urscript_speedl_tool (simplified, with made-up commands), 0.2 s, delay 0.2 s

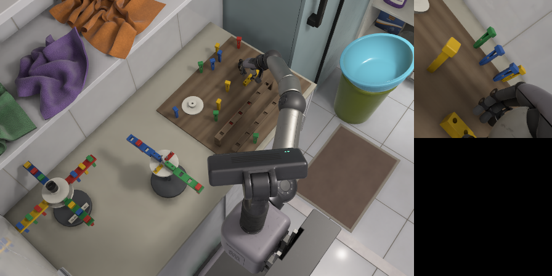R 120 1447 1075, 0 100 0, -76 0 65, 26, tips 13 21 104, 20 59 105, 5 59 105, -8 34 55. Base. Camera 2282, -3 88 47, 100 4 0

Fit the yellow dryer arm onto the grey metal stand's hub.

speedl(in_tool([0.000, -0.001, 0.006, 0.00, 0.00, 0.00]), a=5)
rq_move(168)
set_thumb([0.000, 0.000, 0.000])
set_index([0.000, 0.000, 0.000])
set_middle([0.000, 0.000, 0.000])
set_ring([0.000, 0.000, 0.000])
set_base([0.000, 0.000, 0.00])
